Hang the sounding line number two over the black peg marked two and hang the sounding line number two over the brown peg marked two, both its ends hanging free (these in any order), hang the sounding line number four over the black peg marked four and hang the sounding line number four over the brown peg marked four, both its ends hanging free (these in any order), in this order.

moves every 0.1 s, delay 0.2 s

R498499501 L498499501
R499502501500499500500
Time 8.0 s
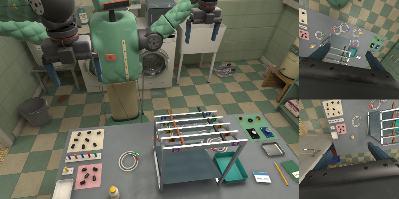C542 R449579357500600500598500519110e341545421 L556584437500600500598500519110e603534555

R500507501500497500491
R501515502500495500500 L499498501
R503524502500492500481
R505535502500488500500e502517487
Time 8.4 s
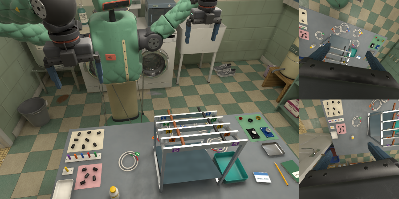C542 R449582357500600500597500522110e341546420 L556584437500600500598500519110e603534555

R507544503500485499490e502520485
R509549503500483499500e503524482
R509551503500482500489e505526481
R509552504500482500500e506527481
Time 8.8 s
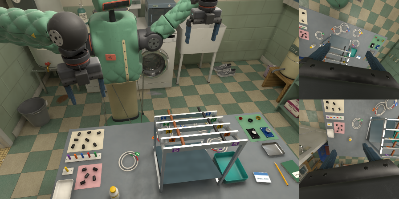C542 R452599358500600500591500541081e339553416 L556584437500600500598500519110e603534555

R509553504500483500489e506528481
R509552503500483499500e507528482
R509552503500482499490e507528483
R508552503500482500500e510530482
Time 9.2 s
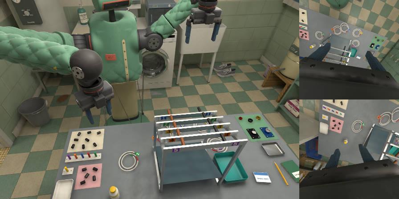C542 R457623359500600500577500564059e340563409 L556584437500600500598500519110e603534555

R509553504500482500489e511529483
R509554503500482500500e512530483
R509552503499482499489e513530484
R509552503499482499500e513530485
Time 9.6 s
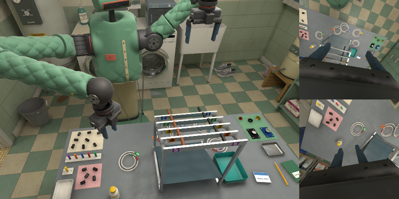C542 R462647360500600500556500583038e343575402 L556584437500600500598500519110e603534555

R509551503500483500490e515531485
R509553503500483500500e516533485
R509554503500482499492e517533486
R508552503500483499500e517531488
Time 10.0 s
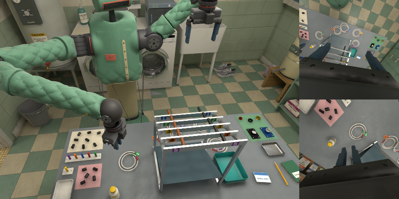C542 R466671361500600500532500595017e347586397 L556583437500600500598500519110e603534555

R507550503499485500500e517531489
R506548502499488500500e516531490
R505546502500491499500e515530491
R502539501500494499500e513526493
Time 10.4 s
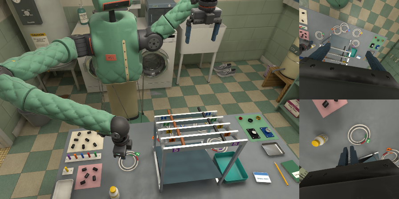C542 R470695361500600500507500600008e353599392 L556584437500600500598500519110e603534555

R500530501499497500503
R499522502499499500503
R500512501500500500496
R499506501
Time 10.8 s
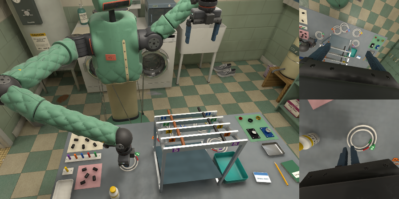C542 R471711362500600500499500600011e357609389 L556584437500600500598500519110e603533555

hold
hold
hold
hold
hold
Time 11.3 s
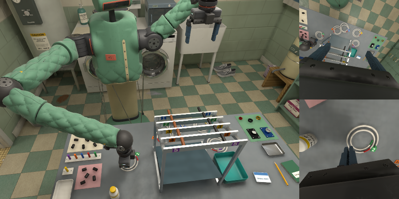C542 R472714362500600500500500600003e357611389 L556584437500600500598500519110e603533555

R498498501
R498497501
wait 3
R499504501
R499510501500499499500
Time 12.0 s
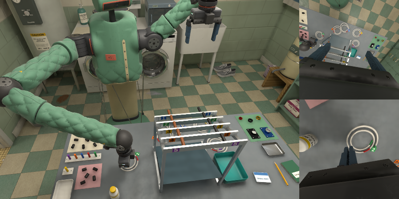C542 R471714362500600500500500600003e357611389 L556584437500600500598500519110e603533555

R500515501
R500517501499499499500e509513497
R500516502e507509498
R499512502500499500500
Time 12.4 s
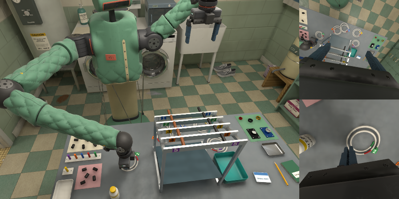C542 R471718362500600500499500600003e357614388 L556584437500600500598500519110e603533555

R499507501
R499503500
hold
R499500501500500499521
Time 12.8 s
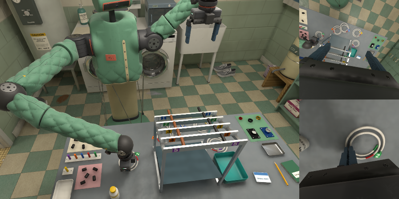C542 R472724362500600500497500600003e359616388 L556584437500600500598500519110e603534555

R499501501
R499500501500500500500
hold
hold
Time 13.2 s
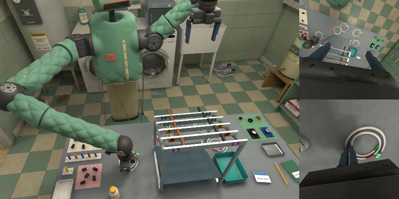C542 R472724362501600500497500600016e358617388 L556584437500600500598500519110e603534555

hold
hold
R499497500
R499495499
R499495491
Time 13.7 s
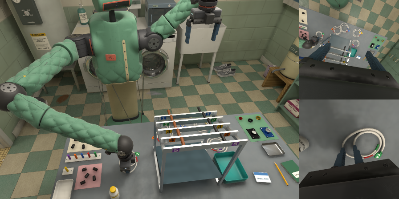C542 R472724362501600500497500600024e359617388 L556584437500600500598500519110e603534555

R499496485
R499500488
R499504496
R499505499
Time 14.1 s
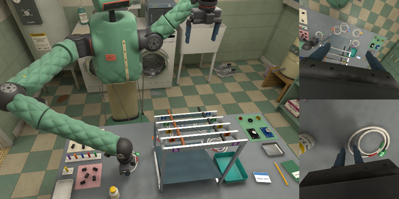C542 R472723357501600500497500600024e359617388 L556584437500600500598500519110e603534555

R499504500
hold
hold
R499499501500500500476
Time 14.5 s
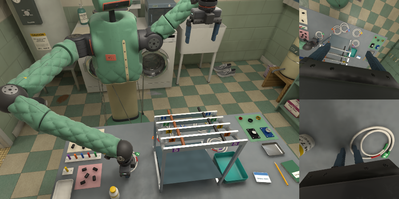C542 R472726357501600500497500600024e359619388 L556584437500600500598500519110e603534555

R499499501
hold
hold
hold
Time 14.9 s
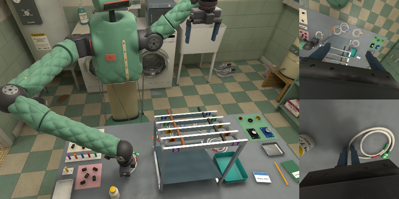C542 R472726357501600500497500600005e359619388 L556584437500600500598500519110e603534555

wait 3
R499496501
R499493502e505499499
R499489503e501497500
R499484503500500499500e501496500
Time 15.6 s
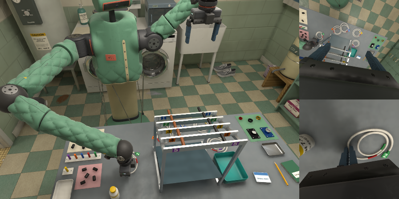C542 R472725357501600500497500600004e359619388 L556584437500600500598500519110e603534555

R499479504e498493501
R499473505500499498500e498491501
R499470506e495489502
R500465506500500498500e496488502
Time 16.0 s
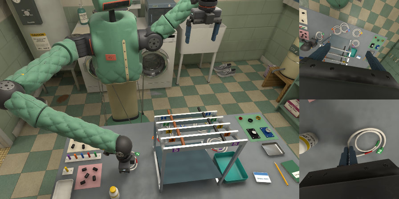C542 R472717358502600500497500600004e358614388 L556584437500600500598500519110e603533555

R500459506500500498500e495486503
R499453506500499498500e494483504
R499449507501499498500e492481505
R500447508501499497500e494481505
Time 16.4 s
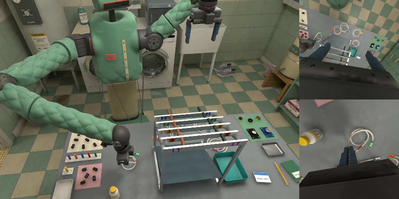C542 R472702360505600500497500600004e353607390 L556584437500600500598500519110e603533555

R499445507e493480506
R499445507500499497500e493482506
R500446506e494482506
R500445505501500497500e496481506
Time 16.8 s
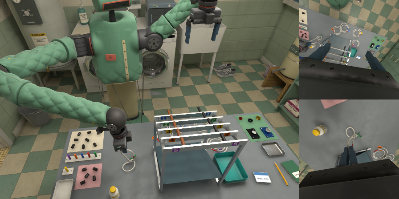C542 R472678363508600500495500600004e348597393 L556584437500600500598500519110e603534555

R499445504501499497500e497482506
R499444504500499497500e497482507
R499444504500499498500e499483506
R499445503500499498500e501485505
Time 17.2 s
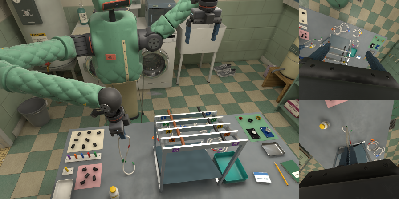C542 R472655365513599501494500600004e344587397 L556584437500600500598500519110e603533555

R499446502501500497500e501484506
R500444502501500497500e502483506
R499444502500499497500e504484505
R499446502e505485505
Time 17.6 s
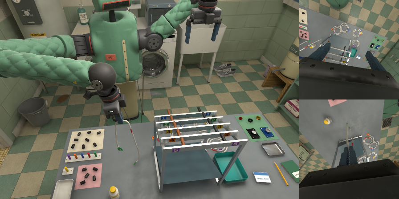C542 R472631366516599502493499600004e342578401 L556584437500600500598500519110e603534555

R499446502500499498500e506485505
R500444501500499497500e507484505
R499444501500500497500e508484505
R499445502500500497500e509485505
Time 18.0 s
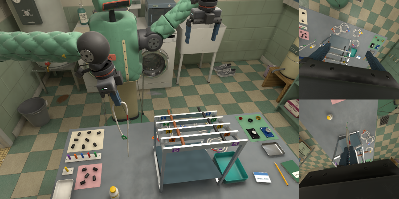C542 R473607366520598502492500600004e342570405 L556584437500600500598500519110e603534555

R499446502500499497500e511485504
R499444501500499498500e513485504
R500445501500499498500e515484504
R503451502500499497500e517485504
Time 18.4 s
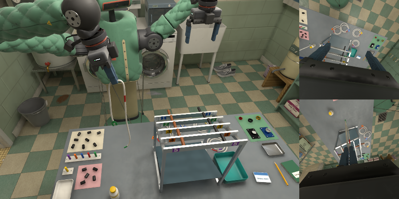C542 R473582367524597502491500600004e344562408 L556583437500600500598500519110e603534555

R507454503e520486503
R510459504500500498500e523487502
R515464505500500498500e526487501
R519469506e529489500
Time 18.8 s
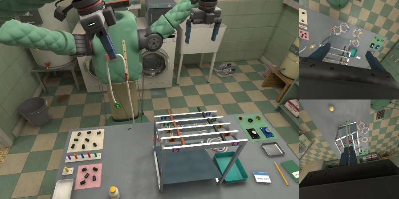C542 R476561367527596503490500599004e350554411 L556584437500600500598500519110e603534555

R524474508500500499500e532490500
R528478509e534491500
R531484509499500499500e536493499
R536488510e539494499
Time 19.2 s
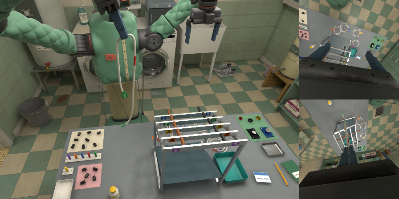C542 R486549370529596503490500599004e361547413 L556584437500600500598500519110e603533555

R539493510500500499500e542496499
R543496511e545497500
R544499512e546499501
R545499513e548499502
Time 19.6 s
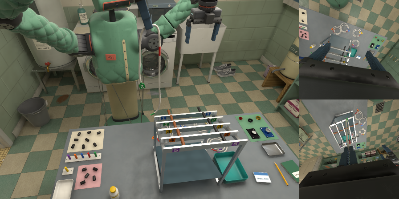C542 R503545373529596503490500599004e376543414 L556584437500600500598500519110e603533555

R544498512e549500503
R545497512e551501504
R545498512e552502506
R545499512e553504509
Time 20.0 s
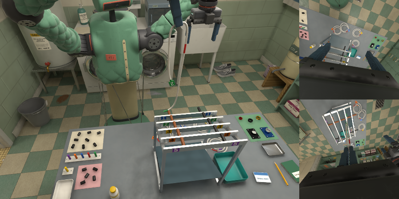C542 R524545378529596503490500599004e394541415 L556584437500600500598500519110e603533555

R545499513e555505511
R543498512e554506513
R540498511e554508514
R538499511e553510515
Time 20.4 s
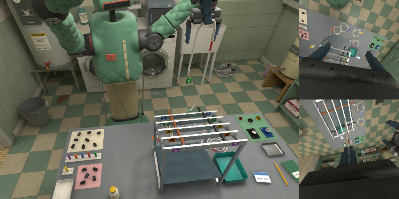C542 R545545382529596503489500599004e415540420 L556584437500600500598500519110e602533555

R533498510e550510515
R530498509e548511517
R524499507e543511516
R520499507
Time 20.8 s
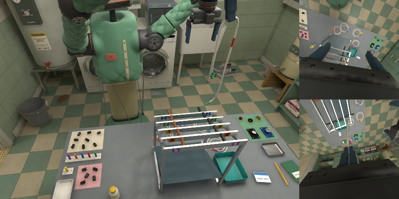C542 R562544386529596503489500599004e434542426 L556584437500600500598500519110e602533555

R516498506
R512499505
R507499503
R503499502
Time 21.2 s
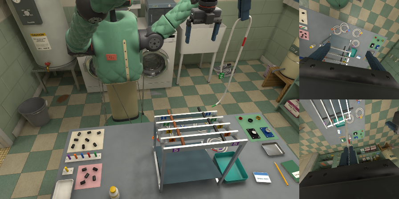C542 R571544388530595503490500599004e447544432 L556584437500600500598500519110e602533554

R500499502
hold
hold
hold
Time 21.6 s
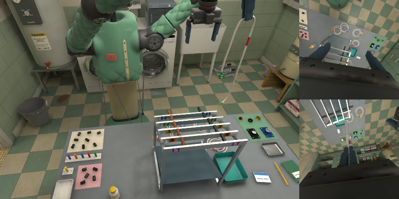C542 R573544389530595503490500599004e450545433 L556584437500600500598500519110e602533554

hold
hold
hold
hold
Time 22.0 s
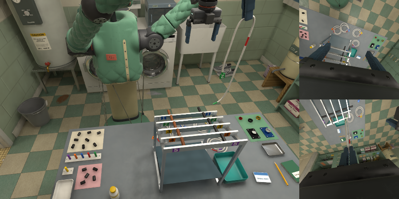C542 R573544389530595503490500599004e451545433 L556584437500600500598500519110e602533555

hold
hold
hold
hold
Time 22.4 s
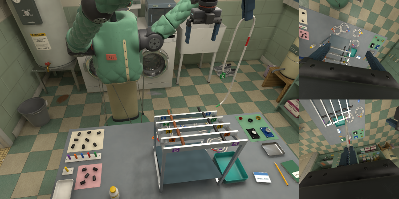C542 R573544389530595503490500599004e451545433 L556584437500600500598500519110e602533554

hold
hold
hold
hold
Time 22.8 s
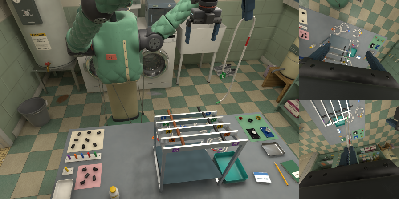C542 R573544389530595503490500599004e451545433 L556584437500600500598500519110e602533554

hold
hold
hold
hold
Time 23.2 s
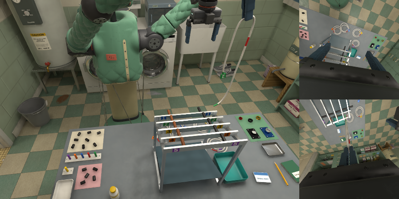C542 R573544389530595503490500599004e451545433 L556584437500600500598500519110e602533554

hold
hold
hold
hold
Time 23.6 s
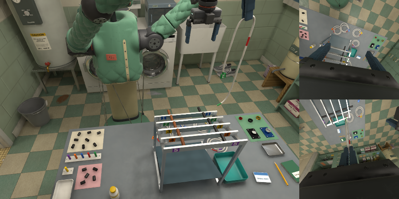C542 R573544389530595503490500599004e451545433 L556584437500600500598500519110e602533554

hold
hold
hold
hold
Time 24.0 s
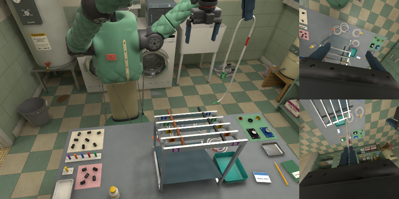C542 R573544389530595503490500599004e451545433 L556584437500600500598500519110e602533554

hold
hold
hold
hold
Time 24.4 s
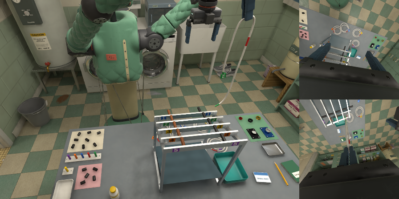C542 R573544389530595503490500599004e451545433 L556584437500600500598500519110e602533554

hold
hold
hold
hold
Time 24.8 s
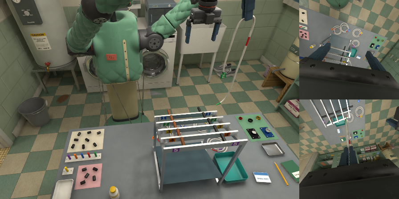C542 R573544389530595503490500599004e451545433 L556584437500600500598500519110e602533554

hold
hold
hold
hold
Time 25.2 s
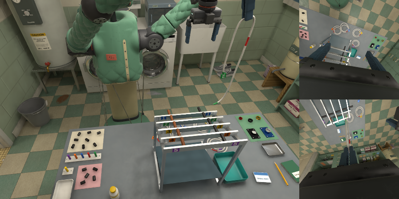C542 R573544389530595503490500599004e451545433 L556584437500600500598500519110e602533554

hold
hold
hold
hold
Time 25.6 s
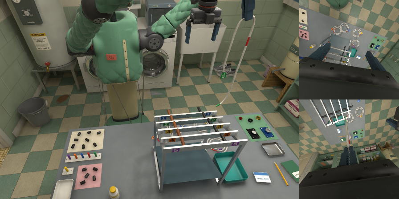C542 R573544389530595503490500599004e451545433 L556584437500600500598500519110e602533554

hold
hold
hold
hold
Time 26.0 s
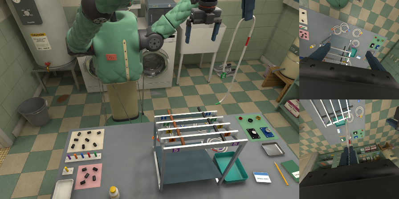C542 R573544389530595503490500599004e451545433 L556584437500600500598500519110e602533554

hold
hold
hold
hold
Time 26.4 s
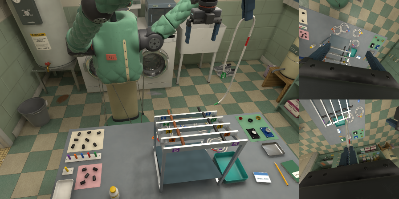C542 R573544389530595503490500599004e451545433 L556584437500600500598500519110e602533554

hold
hold
hold
hold
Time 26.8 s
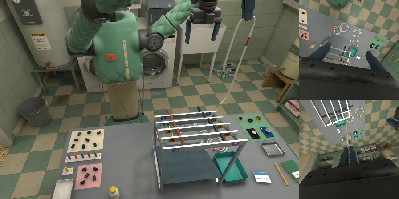C542 R573544389530595503490500599004e451545433 L556584437500600500598500519110e602533554

hold
hold
hold
hold
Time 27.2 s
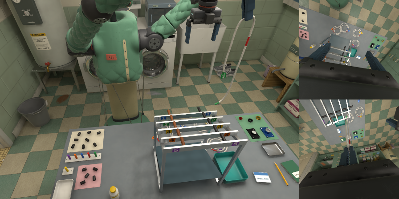C542 R573544389530595503490500599004e451545433 L556584437500600500598500519110e602533554

hold
hold
hold
hold
